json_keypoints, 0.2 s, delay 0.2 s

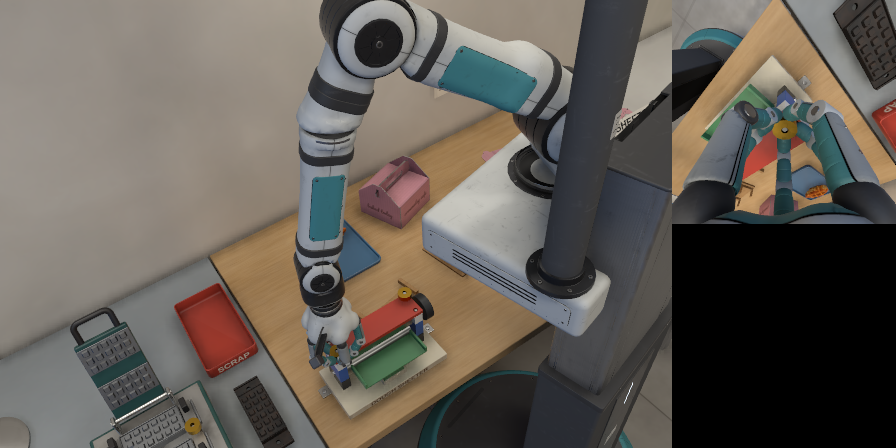R 266 359 903, 0 0 -100, 94 -34 0, 22, tips 0 -17 146, 15 -9 145, 12 16 147, -12 16 146, -11 -15 144. Base. Camera -273 709 1846, 58 -44 -69, -69 -71 -13
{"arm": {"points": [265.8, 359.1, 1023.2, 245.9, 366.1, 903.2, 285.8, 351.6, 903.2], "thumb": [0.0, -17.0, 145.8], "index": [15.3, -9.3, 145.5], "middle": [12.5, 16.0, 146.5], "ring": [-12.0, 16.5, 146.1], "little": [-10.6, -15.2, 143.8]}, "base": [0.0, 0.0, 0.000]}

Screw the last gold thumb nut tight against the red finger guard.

{"arm": {"points": [266.3, 357.0, 1023.7, 246.5, 364.3, 903.7, 285.6, 349.3, 903.6], "thumb": [0.0, -18.5, 145.7], "index": [16.0, -9.9, 145.7], "middle": [12.3, 16.7, 146.8], "ring": [-12.3, 16.7, 146.3], "little": [-13.0, -15.8, 143.9]}, "base": [0.0, -0.1, 0.000]}
